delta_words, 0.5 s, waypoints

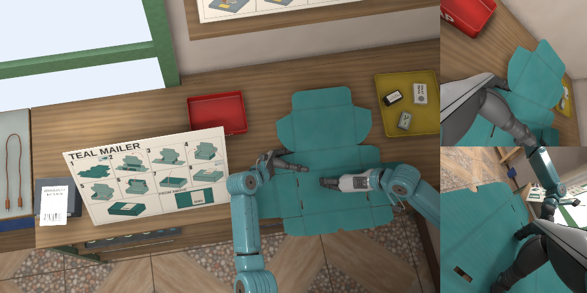R 367 1382 333, -7 94 34, -99 -4 -9, 96, tips 15 -15 122, 20 105 124, 4 106 125. L 230 1336 389, 98 16 7, 16 -70 -69, 96, tips 15 12 123, 20 -108 123, 4 -106 126. Base. Camera 2196, 0 95 31, 100 0 0

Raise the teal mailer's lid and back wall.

R right 1 down 12 tipaway 0 close 5t500505502i502501500m500500500 L up 1 away 1 tipaway 0t500500500i502505502m500499499 B500500500
